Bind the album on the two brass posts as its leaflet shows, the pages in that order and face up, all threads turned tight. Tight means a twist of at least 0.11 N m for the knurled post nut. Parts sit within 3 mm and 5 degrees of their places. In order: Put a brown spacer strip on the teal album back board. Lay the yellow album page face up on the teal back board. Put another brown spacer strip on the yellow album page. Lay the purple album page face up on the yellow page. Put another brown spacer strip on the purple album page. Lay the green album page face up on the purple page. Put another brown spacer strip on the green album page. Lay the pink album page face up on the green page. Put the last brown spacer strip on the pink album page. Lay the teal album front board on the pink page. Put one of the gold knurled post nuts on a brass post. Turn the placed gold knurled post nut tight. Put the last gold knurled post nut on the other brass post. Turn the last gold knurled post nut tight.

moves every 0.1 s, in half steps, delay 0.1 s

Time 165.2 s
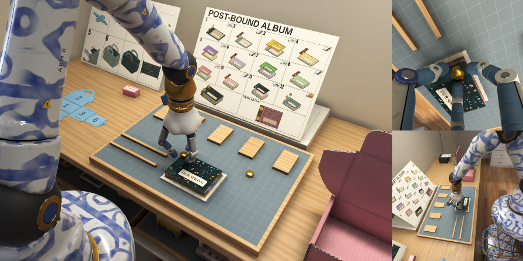C538 R489642409501600500599499511030t500476647i520512646m480511647e453518369

R500498500499386502500
R500500500497386501500
R500500500498388499500
R500500500500386500500
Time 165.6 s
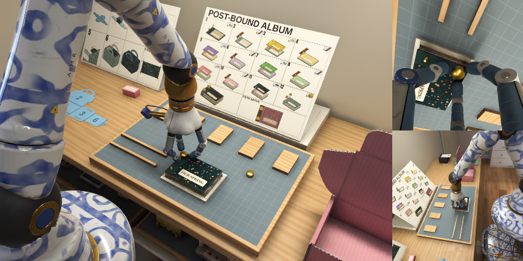C538 R489642409500600500557500582030t500476647i520512646m480511647e459517365

R500500500500388500500
R500500500500388500500
R500500500498388499500
R500500500498386499500
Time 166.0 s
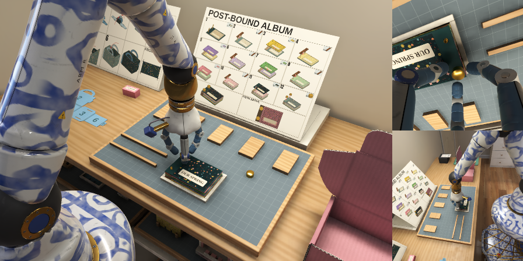C538 R489642409500600500477500597030t500476647i520512646m480511647e464517362

R500500500500388500500
R500500500500386500500
R498500499498388499500e521504487
R498500499498386499500
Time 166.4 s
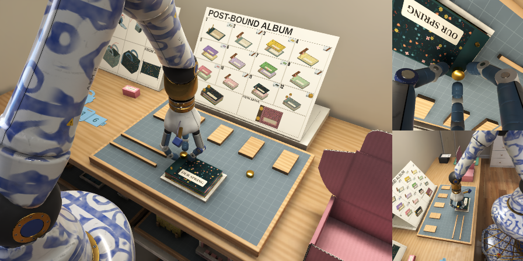C538 R489642409500600500412500547030t500476647i520512646m480511647e470518358

R500500500500386500500
R501500498500386500500
R501500498500388500500
R500500500500388500500
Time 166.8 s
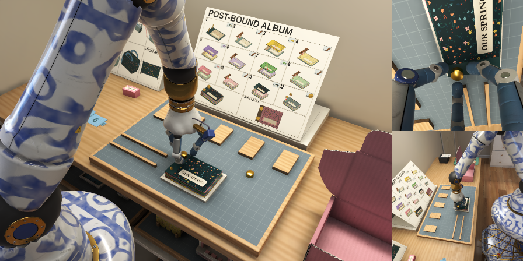C538 R489642408500600500406500466031t500476647i520512646m480511647e476520355

R500500500500386500500
R500502500500386500500
R500502500500392500500e538520478
R501502498500434500500e530516483
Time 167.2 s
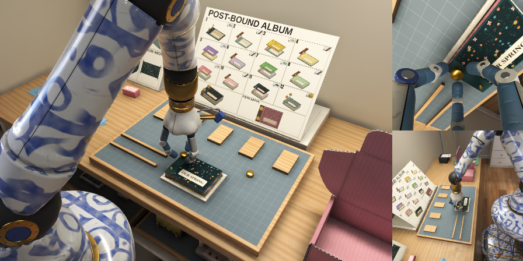C538 R489642409500600500463500407031t500476647i520512646m480511647e483522351

R501500498500476500500
hold
hold
R499498502500502500500t500503500i498499500m503498500
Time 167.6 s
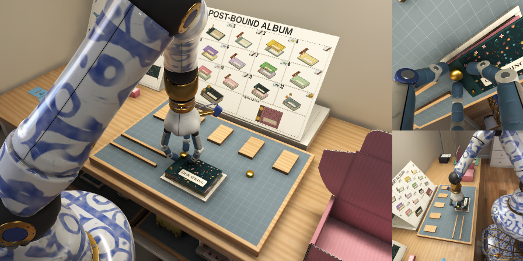C538 R489643408500600500482500402031t500476647i520512646m480511647e487525348

R498498503500508500500t500505500i496498500m505497500
R498498503500530500500t500505500m505497500
R499500502500558500500t500505500i496498500m505497500
R500500500500584500500t500505500i496498500m505497500
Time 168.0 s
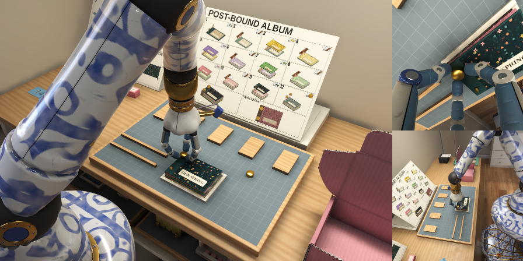C538 R489642409500600500467500406021t500481647i517510646m485509647e486524349

R500500500500604500500t500505500i496498500m506497499
R500498500500614500500t500501500i499500500m502499499
R500500500500616500500t500504497i495497497m506495496
R500500500500616500500t500508496i490495495m510492494
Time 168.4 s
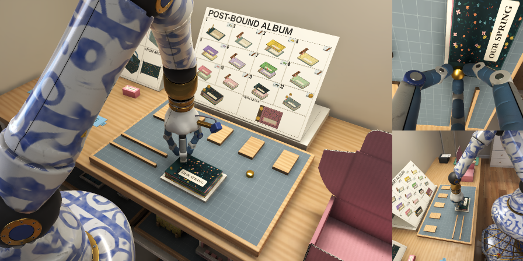C538 R489642409500600500411500455017t500483648i516509647m487508648e480521353

R501500498500614500500t500511495i487493493m513491492
R500498500500612500500m512492493
R500498500500614500500
R500498500502616501500
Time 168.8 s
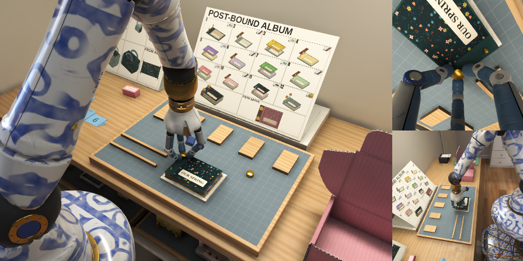C538 R489643409500600500407500538015t500485646i515508646m488507647e474519357

R500498500502614501500
R500500500500614500500
R499500502500614500500
R500498500500616500500
